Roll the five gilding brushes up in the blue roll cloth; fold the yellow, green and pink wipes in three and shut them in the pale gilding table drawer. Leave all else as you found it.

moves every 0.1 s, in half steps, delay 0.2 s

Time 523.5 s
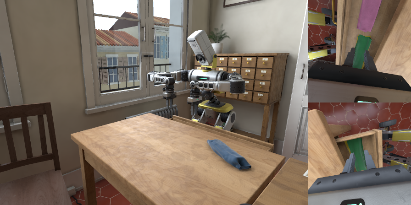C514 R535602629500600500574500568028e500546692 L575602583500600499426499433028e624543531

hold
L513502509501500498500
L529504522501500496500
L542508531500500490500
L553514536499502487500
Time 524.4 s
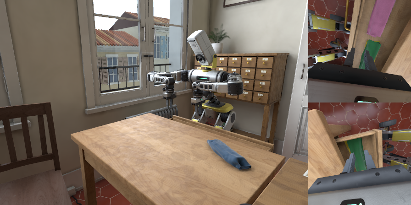C514 R535602629500600500574500568028e500546692 L589606592510599499426507433028e622546532

L559544516498502489500e498526503
Re499492497 L558552511497500491500e502532504
L550558498496500495500e514534500
L541560489496500499500
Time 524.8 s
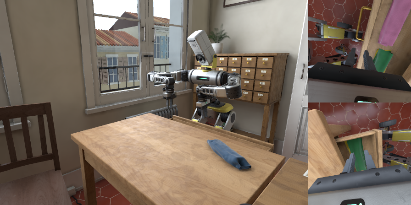C514 R535602629500600500574500568028e500545692 L602615597519598497426512433025e621553533

L534564482495500507497
L531566480493500510500
L522560481495500511500
L514552483495500511500
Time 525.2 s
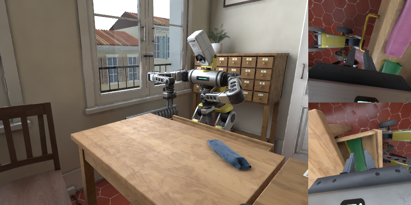C514 R535602629500600500574500568028e500545692 L611629594517598494426509433022e628561532

L507540486496500509500
L504528491497500505500
L502514494
hold
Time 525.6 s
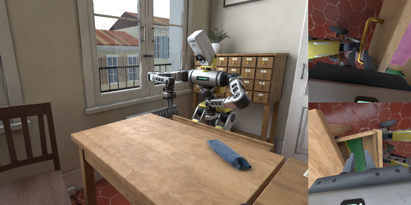C514 R535602629500600500574500568028e500545692 L614640591510599490426501433022e634565532

L500500500
hold
L500500500500500500478
hold
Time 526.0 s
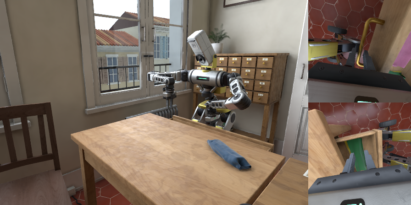C514 R535602629500600500574500568028e500545692 L614641591510599490426500433022e634565532

hold
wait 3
L490500490497500505500
L476500481493500510500
L464500468488500514500
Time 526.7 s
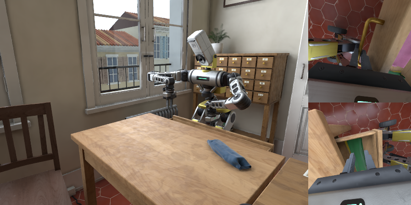C514 R535602629500600500574500568028e500545692 L614641590510599490426500433010e634565532

L456500462486502517500
L453500458482502519500e491488499
L453500458481500521500e490492500
L455500459480502522500e493496500
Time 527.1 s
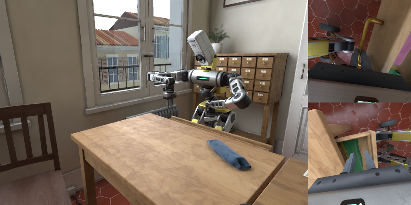C514 R535602629500600500574500568028e500545692 L606641584500598481427487433010e633563532

L458498462480502522500
L464498468481502521500
L467498470481500521500
L469498471480500522500
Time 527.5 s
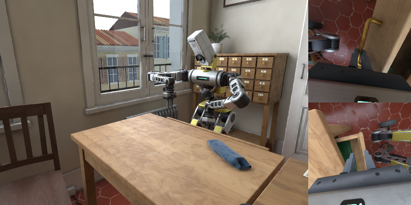C514 R535602629500600500574500568028e500545692 L597641575484593467431465437010e632563532

L470498472480502522500e503520507
L472498474481502521500e510528510
L470498472481500521500e507524507
L467498470480500522500e507524507
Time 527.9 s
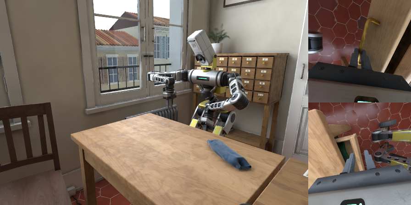C514 R535602629500600500574500568028e500545692 L590640569469583453438445443010e632568533

L465498466481502521500e513522506
L460498463481500521500e508518506
L457498461482500519500e507514505
L460498463484500516500e509514504
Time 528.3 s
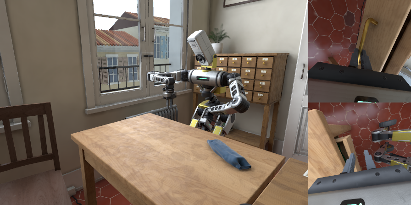C514 R535602629500600500574500568028e500545692 L583640563457570443448429453010e634572535

L465498466485500514500e505510503
L472498474489500512500
L480498479493500507500
L489498488495500504500
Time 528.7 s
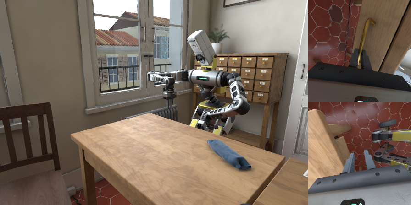C514 R535602629500600500574500568028e500544692 L575640555449557435458418461010e635575536

hold
hold
hold
hold
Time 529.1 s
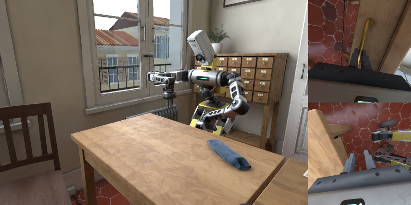C514 R535602629500600500574500568028e500544692 L573640553448554434460416463010e634575536

L498498496
L495498494
L494498491
L494498491
L492498490
L491498489
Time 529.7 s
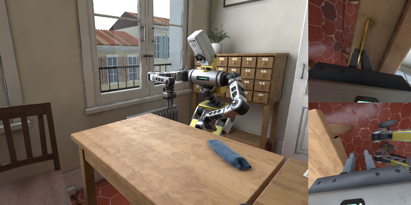C514 R535602629500600500574500568028e500544692 L572640552448554434460416463010e634574536

L491498489
L492498490
L489498488
L487498487
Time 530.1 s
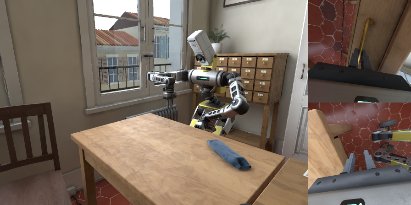C514 R535602629500600500574500568028e500544692 L570640551448554434460416463010e634574536

L501500498
L501500498499500502500
hold
hold
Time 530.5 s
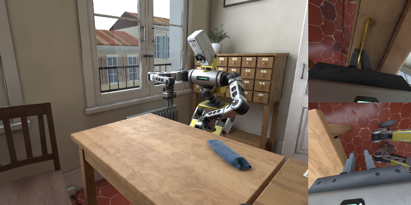C514 R535602629500600500574500568028e500544692 L570640551448554434460416463010e634574536

hold
hold
L500500500
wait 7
L500500500500500500516
hold
hold
hold
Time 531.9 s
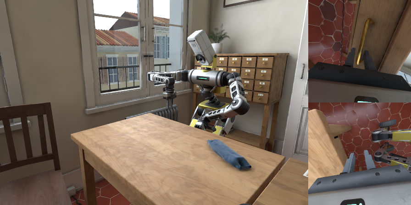C514 R535602629500600500574500568028e500544692 L570640551448554434460416463026e634574536

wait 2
R500498500500500500506 L511486512500500500503
R500496500500500500520 L523474523501500498515
R502492501 L536478537506502495500
R502490504500500500515 L544488545511502491520
R508488510 L559498548519504484500e521496495
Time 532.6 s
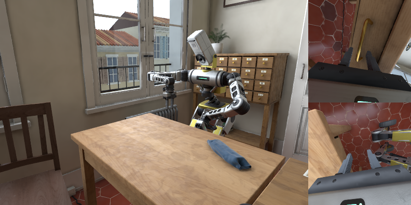C514 R535602629500600500574500568048e500544692 L574636555448555435459417463041e636574535

R511486515500500500507 L567506541522504479509e530488489
R511488515 L557508530520504482500e533488491
R508492513 L544508518513502487500e527490492
R504496508 L525504510507500493500
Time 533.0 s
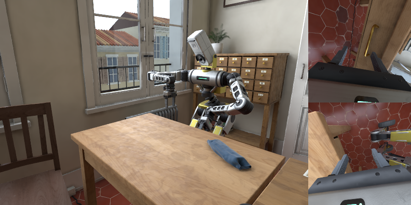C514 R537599631500600500574500568070e500543693 L587636565454570445448429453070e642572534

hold
hold
hold
hold
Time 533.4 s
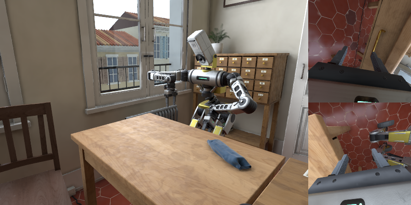C514 R537598633500600500574500567070e500543694 L591636567457574449445433450070e644572533

hold
hold
hold
hold
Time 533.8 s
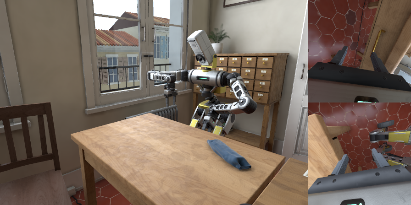C514 R537598633500600500574500568070e500543694 L591636566457574448445433450070e644572533

hold
hold
hold
hold
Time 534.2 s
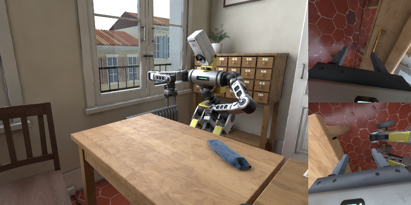C514 R537598633500600500574500568070e500543694 L591636566457574448445433450070e644572533

done
